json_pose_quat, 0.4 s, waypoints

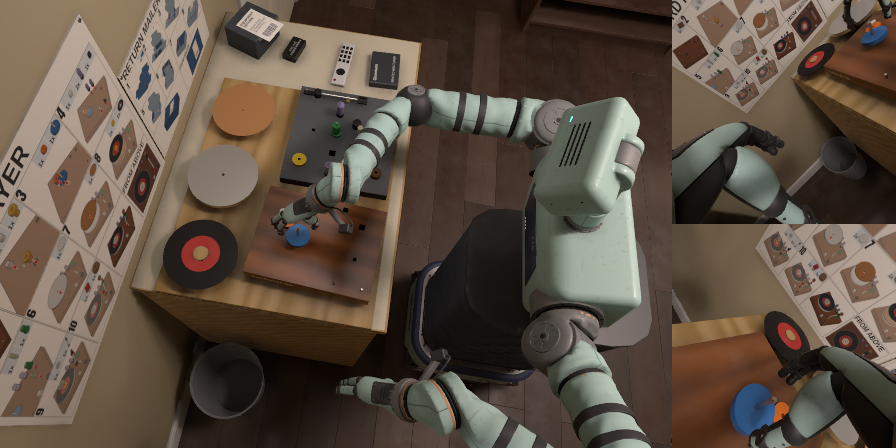R 629 35 119, 0 0 -100, 96 26 0, 62, tips 13 2 105, 20 76 106, 5 77 105. L 430 359 192, 0 0 -100, -100 0 0, 81, tips 13 10 103, 18 -89 104, 3 -90 105. Base. Camera 521 422 1095, 2 -39 -92, -99 -16 4
{"right": {"position": [0.629, 0.035, 0.119], "rotation": [0.001, -0.607, -0.795, 0.001], "gripper": 0.062, "thumb": [0.013, 0.002, 0.105], "index": [0.020, 0.076, 0.106], "middle": [0.005, 0.077, 0.105]}, "left": {"position": [0.430, 0.359, 0.192], "rotation": [0.001, -0.707, 0.707, 0.002], "gripper": 0.081, "thumb": [0.013, 0.010, 0.103], "index": [0.018, -0.089, 0.104], "middle": [0.003, -0.090, 0.105]}, "base": [0.000, 0.000, 0.000]}

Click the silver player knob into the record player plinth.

{"right": {"position": [0.603, -0.009, 0.143], "rotation": [0.001, -0.590, -0.807, 0.001], "index": [0.020, 0.075, 0.106]}}
